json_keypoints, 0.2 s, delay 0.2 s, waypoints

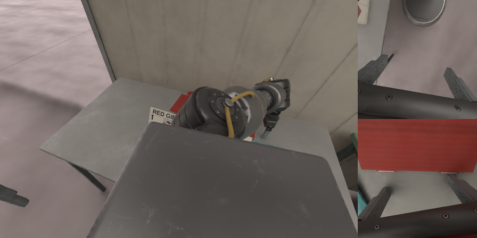R -256 -749 812, -1 0 -100, 7 -100 0, 110. L 316 -14 1275, 0 0 -100, 0 100 0, 110. Base. Head -75 48. Camera 70 -76 1521, 17 -65 -74, -97 -26 0
{"right": {"points": [-255.6, -748.8, 932.3, -260.8, -684.4, 812.0, -251.6, -814.1, 812.5]}, "left": {"points": [315.6, -14.0, 1395.2, 315.6, 51.0, 1275.2, 315.6, -79.0, 1275.3]}, "base": [0.0, 0.0, 0.000], "head": [-1.309, 0.837]}

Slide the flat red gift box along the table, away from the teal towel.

{"right": {"points": [-254.9, -749.5, 930.8, -259.4, -684.9, 810.6, -251.0, -814.6, 810.9]}, "left": {"points": [315.8, -14.3, 1395.0, 315.8, 50.7, 1275.0, 315.8, -79.3, 1275.0]}, "base": [15.2, 0.0, 0.000]}
